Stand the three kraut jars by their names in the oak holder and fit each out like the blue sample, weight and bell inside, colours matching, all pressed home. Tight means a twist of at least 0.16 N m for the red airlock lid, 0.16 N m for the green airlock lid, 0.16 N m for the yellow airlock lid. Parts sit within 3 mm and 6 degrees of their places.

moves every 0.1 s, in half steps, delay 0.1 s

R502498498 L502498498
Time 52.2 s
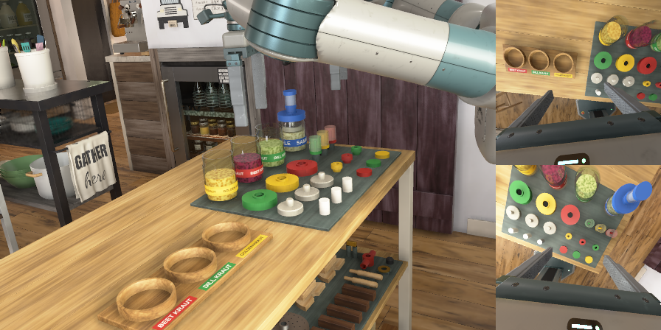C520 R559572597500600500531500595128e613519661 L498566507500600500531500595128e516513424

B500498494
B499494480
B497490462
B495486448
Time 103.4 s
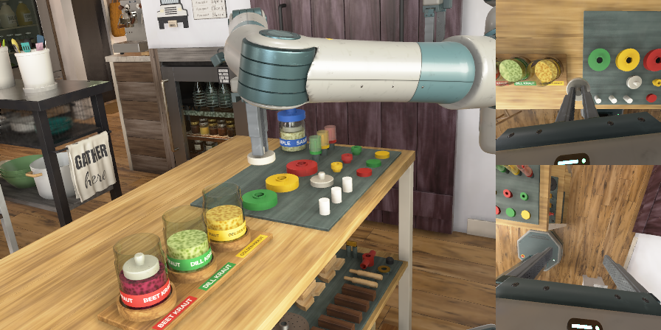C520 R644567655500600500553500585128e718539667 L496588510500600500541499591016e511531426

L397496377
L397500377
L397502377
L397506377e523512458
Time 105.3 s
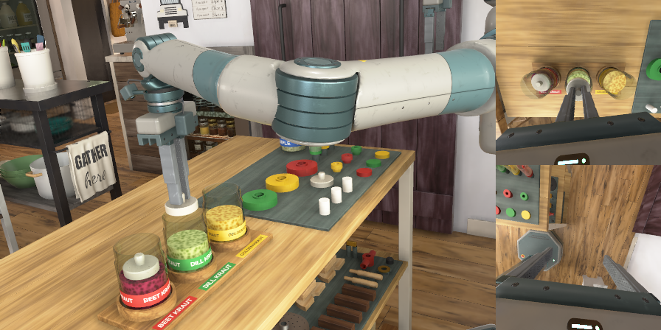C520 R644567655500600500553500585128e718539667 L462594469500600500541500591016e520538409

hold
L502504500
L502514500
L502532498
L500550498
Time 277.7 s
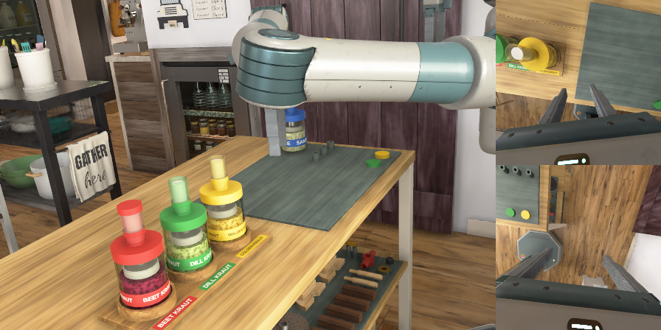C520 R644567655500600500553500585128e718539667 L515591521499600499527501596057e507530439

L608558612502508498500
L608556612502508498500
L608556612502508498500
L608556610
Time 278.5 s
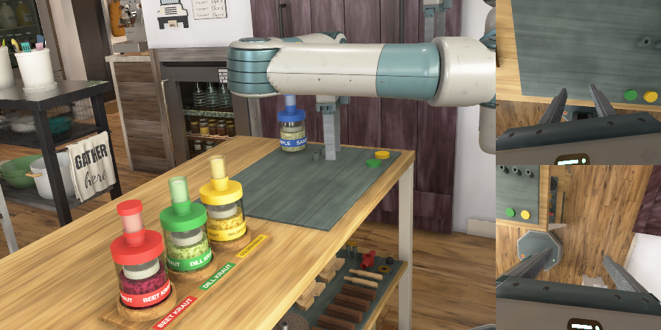C520 R644567655500600500553500585128e718539667 L551611559500600499534501594057e504539493

L606554610502508500500e550536655
L604554609502506500500e561536651
L601552606502506500500e565538640
L589546594502506498500e562534615
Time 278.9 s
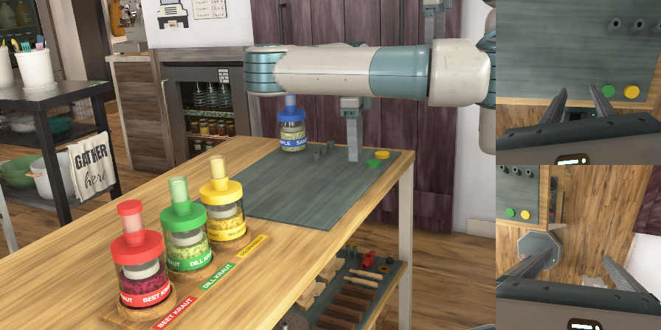C520 R644567655500600500553500585128e717539667 L568620578499600499538501592057e514545519

L573538574e553530589
L544522546
L522510521
hold
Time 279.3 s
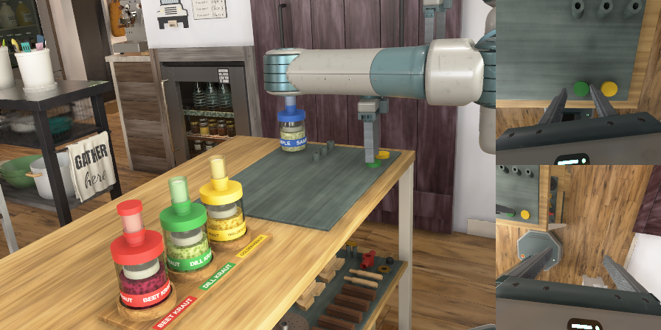C520 R644567655500600500553500585128e717540667 L580626590500600499540501592057e521549531

hold
hold
hold
hold
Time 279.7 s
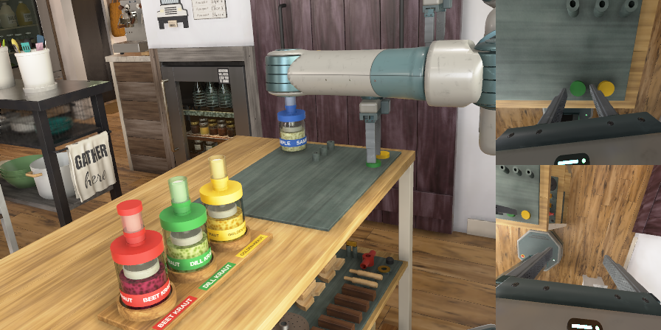C520 R644567655500600500553500585128e717540667 L580627591500600500540500592057e521549531

hold
L499498496
hold
L499498496
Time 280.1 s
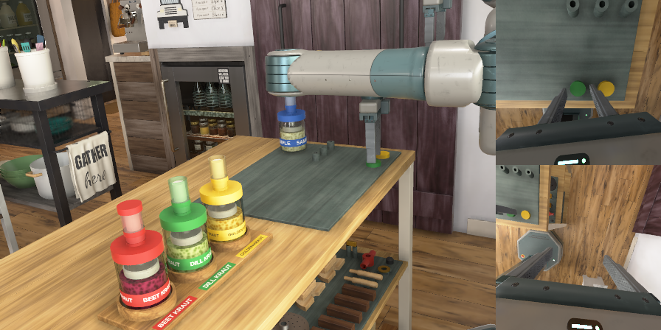C520 R644567655500600500553500585128e717540667 L580627591500600500540500592057e521549530

hold
hold
L498512498
L499522496
L499526496
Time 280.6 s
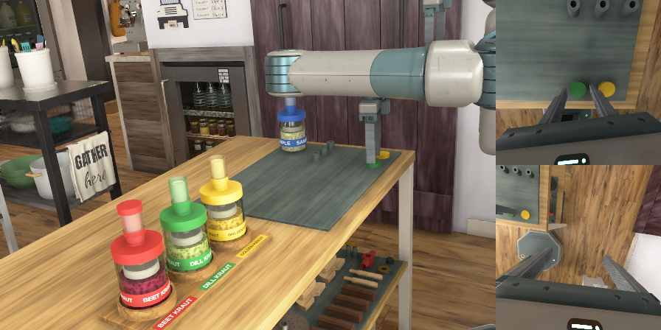C520 R644567655500600500553500585128e717540667 L580628591500600500540500592057e521550530

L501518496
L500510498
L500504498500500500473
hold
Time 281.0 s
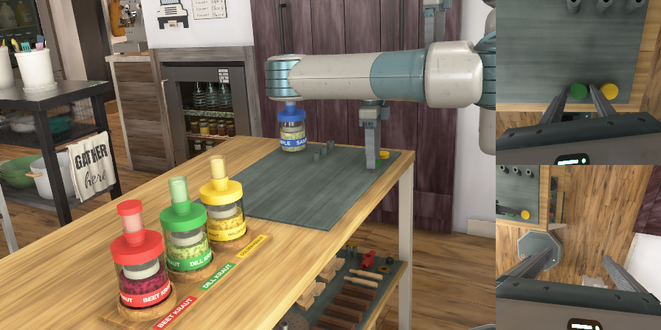C520 R644567655500600500553500585128e717540667 L580631590500600500540500592045e521552530

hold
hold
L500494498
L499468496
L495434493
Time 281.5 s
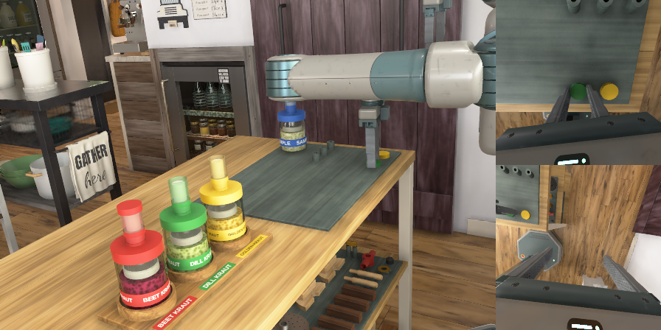C520 R644567655500600500553500585128e717540667 L580630590500600500540500592040e521551530

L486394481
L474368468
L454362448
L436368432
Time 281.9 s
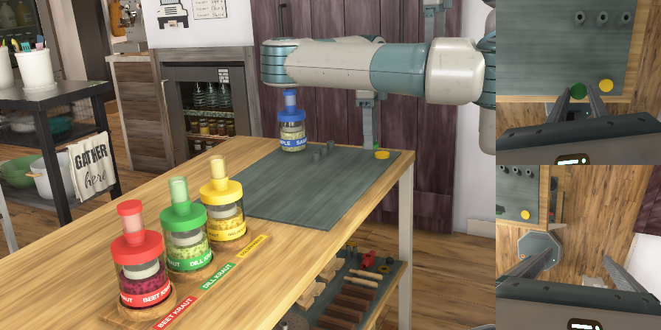C520 R644567655500600500553500585128e717540667 L576610586500600501540499592041e517539524

L420386414
L410404402
L400424392e455460362
L395438386e459472353
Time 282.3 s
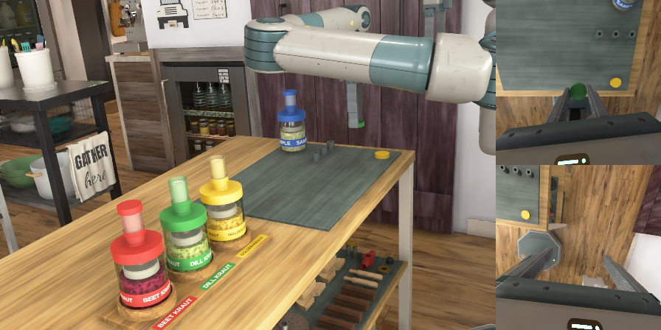C520 R644567655500600500553500585128e717540667 L561593571500600501540499592040e509529503

L391454384e464486346
L388464381e473498343
L386472379e482508341
L386476379e492512343
